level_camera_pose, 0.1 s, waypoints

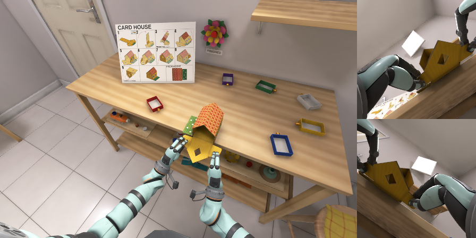R 108 547 290, 20 5 98, 1 -100 5, 0, tips 12 32 104, 15 42 105, 4 42 105. L -4 547 348, 67 5 74, -3 100 -4, 4, tips 13 -31 105, 18 -46 106, 4 -48 105. Base. Camera 548, -4 75 66, 100 5 0
R527637323520505598501400505000t500500500i500500500m500500500 L499637337567505574497600496004t500500500i500500500m500500500 B500500500

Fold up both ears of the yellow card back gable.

R527637322520505598501400505000t504519492i502486494m500495497 L499637337567505574497600496000t500495500i500504500m500505500
